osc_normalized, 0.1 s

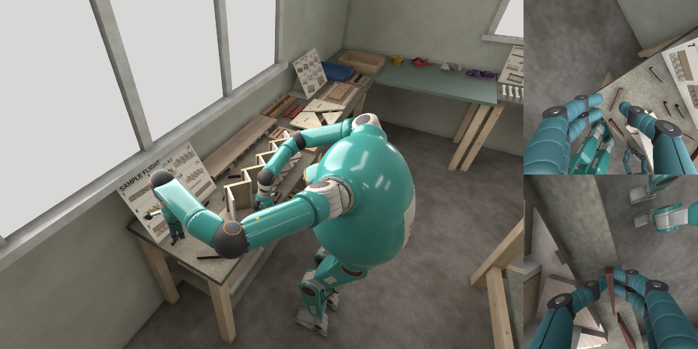R 345 107 26, 2 12 -99, -97 24 0, 3, tips 0 -11 144, 12 9 146, -12 9 146. L 466 475 251, -1 1 -100, 80 -60 -1, 22, tips 0 20 145, 12 -19 146, -12 -19 146. Base. Camera -123 866 1064, 40 -65 -65, -86 -52 -1

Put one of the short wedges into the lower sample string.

[-0.009, -0.081, 0.013, -0.001, 0.000, -0.104, 1.00, 0.000, 0.000, 0.000, 0.000, 0.000, 0.000, 0.000, 0.000, 0.000, 0.000, 0.000, 0.000, 0.000, 0.000, 0.000, 0.64, 0.000, 0.000, 0.000, 0.000, 0.000, 0.000, 0.000, 0.000, 0.000, 0.000, 0.000, 0.000]
